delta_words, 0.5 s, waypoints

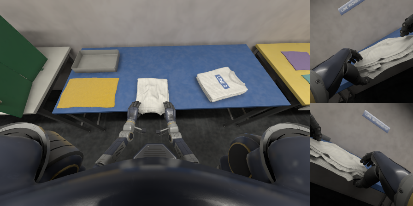R 75 724 338, -19 64 75, 1 -76 65, 65, tips 15 7 124, 21 87 125, 4 87 125, -12 87 121, -27 89 109. L -118 723 335, 19 72 66, -1 68 -74, 68, tips 15 -5 125, 21 -88 126, 4 -90 126, -13 -89 122, -27 -90 109. Base. Head 0 62. Camera 742, 0 88 47, 100 0 0

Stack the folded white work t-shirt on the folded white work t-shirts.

R right 1 down 4 tipnear 5 close 22t500509500i500493500m500496500r500491500l500492500 L down 5 near 1 tipnear 5 close 45t501473497i500517499m500513499r500511500l500509501 E500499
